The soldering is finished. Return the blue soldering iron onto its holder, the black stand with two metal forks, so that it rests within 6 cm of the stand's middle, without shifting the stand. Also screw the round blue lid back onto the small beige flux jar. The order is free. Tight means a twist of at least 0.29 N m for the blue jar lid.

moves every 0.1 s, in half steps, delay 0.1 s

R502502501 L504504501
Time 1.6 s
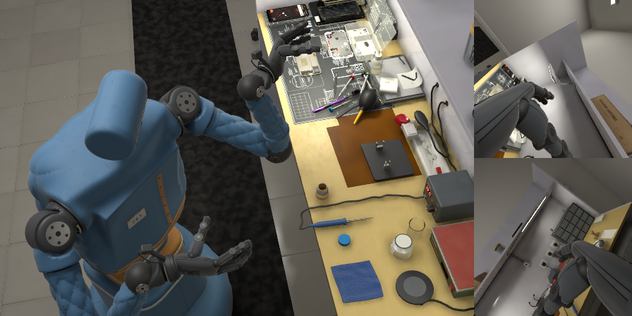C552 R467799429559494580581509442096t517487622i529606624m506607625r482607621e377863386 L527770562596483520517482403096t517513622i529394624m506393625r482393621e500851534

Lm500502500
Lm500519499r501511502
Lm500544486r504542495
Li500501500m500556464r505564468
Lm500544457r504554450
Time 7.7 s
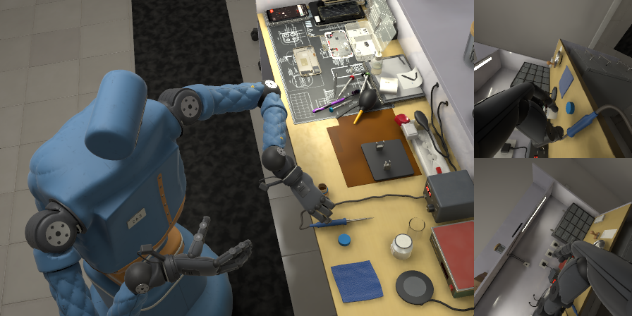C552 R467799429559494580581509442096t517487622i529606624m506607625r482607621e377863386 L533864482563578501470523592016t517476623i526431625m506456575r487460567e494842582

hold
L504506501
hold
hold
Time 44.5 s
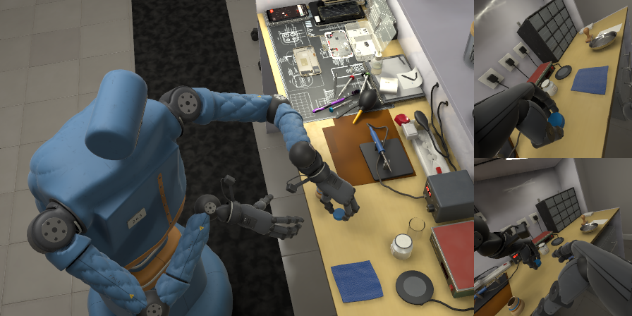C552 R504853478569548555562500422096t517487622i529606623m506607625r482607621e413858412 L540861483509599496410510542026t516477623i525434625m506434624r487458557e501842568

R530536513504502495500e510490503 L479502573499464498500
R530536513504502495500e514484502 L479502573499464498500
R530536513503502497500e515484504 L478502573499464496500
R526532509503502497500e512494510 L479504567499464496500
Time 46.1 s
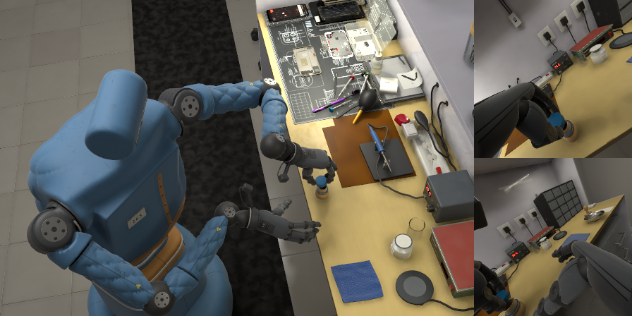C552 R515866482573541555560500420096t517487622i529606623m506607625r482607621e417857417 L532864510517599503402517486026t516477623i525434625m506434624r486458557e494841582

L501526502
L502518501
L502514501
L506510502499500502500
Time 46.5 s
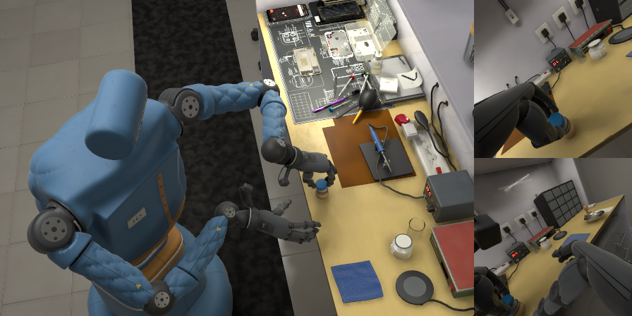C552 R515866482573541555560500420096t517487622i529606623m506607625r482607621e417857417 L532867511517599503402517486026t516477623i525434625m506434624r486458557e494842583

L510506503498500506500
L510506501498500514500
L510506503497500520500e507490498
L506512502497500520500e506492500
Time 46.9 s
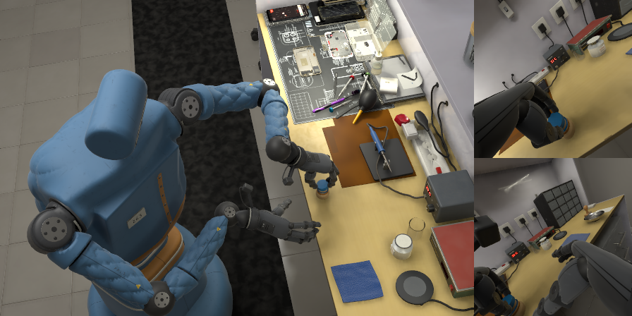C552 R515866482573541555560500420096t517487622i529606623m506607625r482607621e417857417 L533868511510600502401510486026t516477623i525434625m506434624r486458557e494842583

L504514501498500516500
R501502502 L502512501
hold
hold
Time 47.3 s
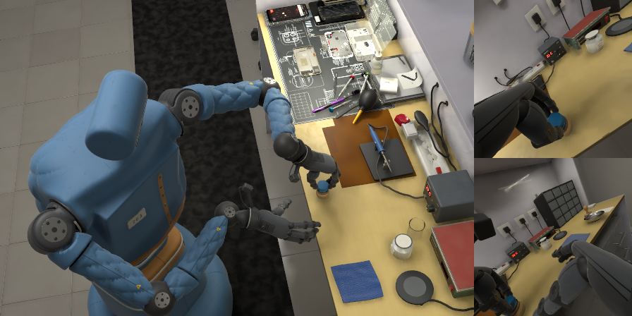C552 R515866482573541555560500420096t517487622i529606623m506607625r482607621e417857417 L533869511501600500401501486026t516477623i525434625m506434624r486458557e495841583

hold
Rt500505501i499495501m500494500r500495500 L500514500
R504504501t500511502i499489501m500489500r501489500 L500518500501506502500
Ri499489501m500488500r501488500 L500518500501534502500
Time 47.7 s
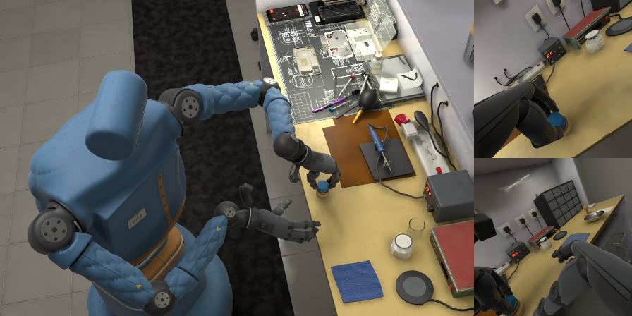C552 R515866482573541555560500420092t517492623i528600625m506602625r482602621e417857417 L533870511501600500401501488026t516476623i525434625m506434624r486458557e494840583

R505506504t500512500i499488500m500488500r501488500 L500518500499566502500
R505506504501500498500t500504500i500499500m500500501r501494500 L498518501500584500500
Rt500510501i500495501m500498500r500495500 L498518499502588501500
R504504501t500502500i500498500m500498500r500499500 L498518499501586502500
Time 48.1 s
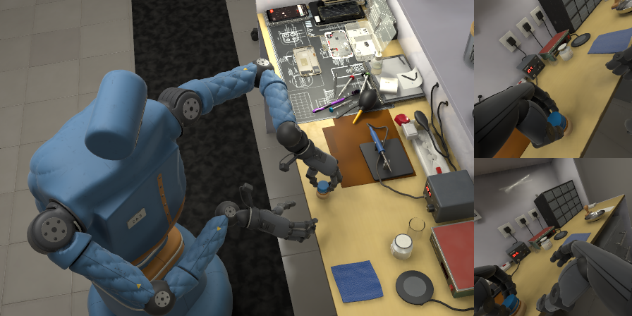C552 R515866483573541555560500420075t517502624i528593625m506595625r483591621e417857418 L533870510501600501409501542026t517477623i525434625m506434624r486458557e490826596

R506504502t500504500r500496500 L498514499499580502500
R505504504i500498499m500495499 L498496501499550502500
Rt500502500i500499500m500499500 L499478498499518502500
R503504503t500518499i499490500m500494500 L498464479498504499500
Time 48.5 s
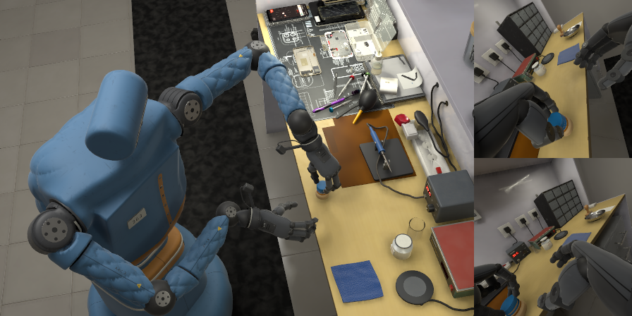C552 R516866483573541555560500420066t517506624i527588625m506590624r484588621e417857418 L533868510500600501431499572026t517477623i525434625m506434624r486458557e488817600

R503504503t500500499i500499500m500498500 L495462459
R504506501502502501500t500508500i500494500m500496500 L492472446
R504504501t500491500i500504500m500501500 L492480440
R503504503500500500500m500501500 L493486444
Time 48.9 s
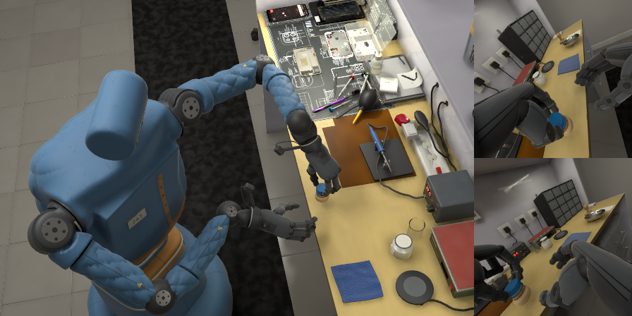C552 R516866483573540555560500420055t517513624i527583625m506586625r484587621e417858419 L531860499500600500431500573026t517477623i525434625m506434624r486458557e494830590

R503504503m500501500 L494490455
L497496474
hold
L502502501
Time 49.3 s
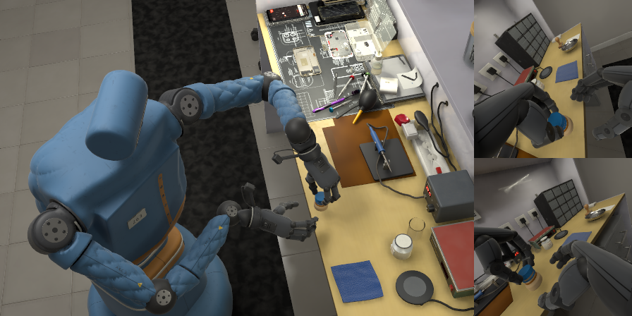C552 R516867484573540555560500420063t517507624i527587625m506587624r484587621e417858419 L530859493500600500431500573026t517477623i525434625m506434624r486458557e497835583

R502504501
hold
hold
R519504514e512488516
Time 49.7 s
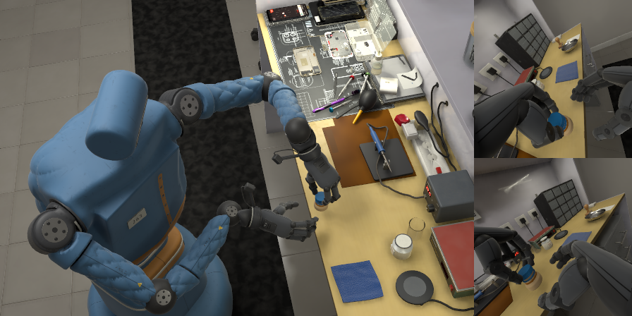C552 R516867483573540555560500420064t517507624i527587625m506587624r484587621e417858419 L530858493500600500432500573026t517477623i525434625m506434624r486458557e497835583

R537506529e523482536
R548506536
R547508534499500502500
R536506527
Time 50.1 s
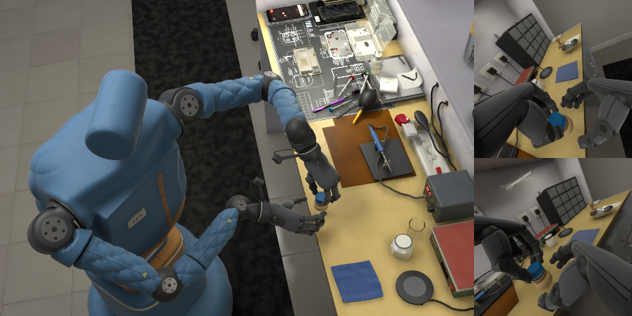C552 R525867490573541555560500420064t517507624i527587625m506587624r484587621e422854429 L530859493500600500431500573026t517477623i525434625m506434624r486458557e497835583

R524504519
R512504510
R505502504
hold
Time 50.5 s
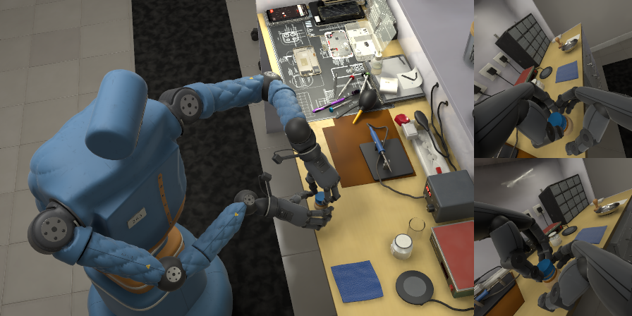C552 R528868493573541555560500420064t517507624i527587625m506587624r484587621e424853433 L530858493500600500431500573026t517477623i525434625m506434624r486458557e497835583

hold
R502504501t500503500i500498500m500497500r500497500
Rt500505500i500496500m500495500r500495500
Rm500495500
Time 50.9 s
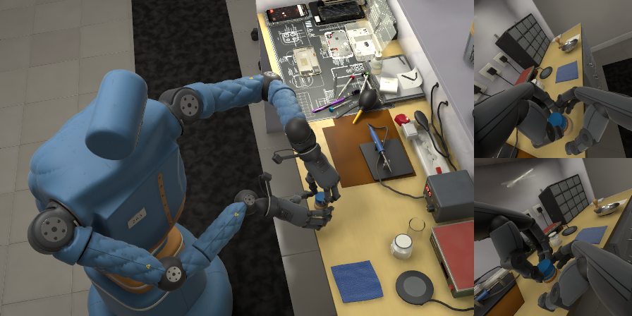C552 R528868493573541555560500420060t517509624i527585625m506585625r484585621e424853433 L530858493500600500432500573026t517477623i525434625m506434624r486458557e497835583

Rt500504500i500496500m500495500r500495500
Rt500504500i500495500m500495500r500495500
Rt500504500m500495500r500495500
Rt500504500i500495500m500495500r500495500
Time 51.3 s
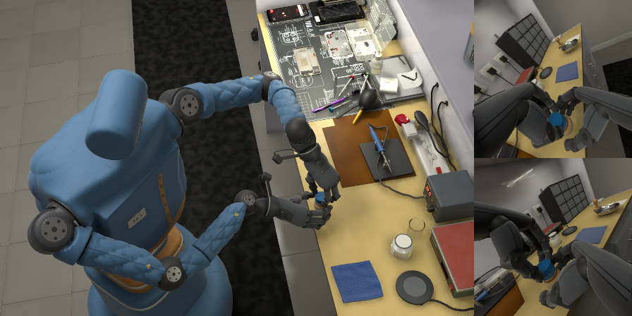C552 R528868493573541555560500420050t517513624i527580625m506580625r484580621e424853433 L530858493500600500432500573026t517477623i525434625m506434624r486458557e497835583

Rt500504500i500495500m500495500r500495500
Rt500504500i499495500m500498500r500495500
Rt500504500i499494500m500501500r500495500
Rt500504500i499494500m500501500r500495500 Lt503462485i498521492
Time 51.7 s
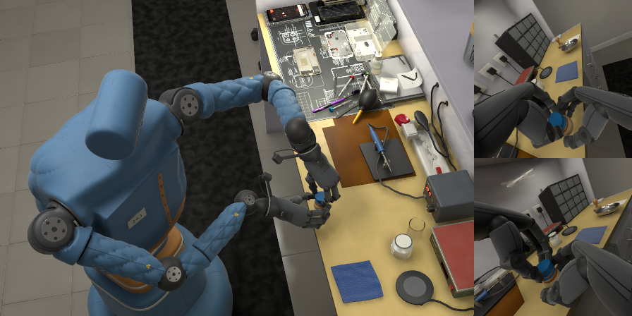C552 R528868493573541555560500420041t517518624i526574625m506577625r485573621e424853433 L530858493500600500432500573026t517477623i525434625m506434624r486458557e497835583

Rt500504500i500497500r500495500
Rt500504500i500499500r500495500
Rt500505500r500495500
Rt500513497i499490498m500496499r500499500
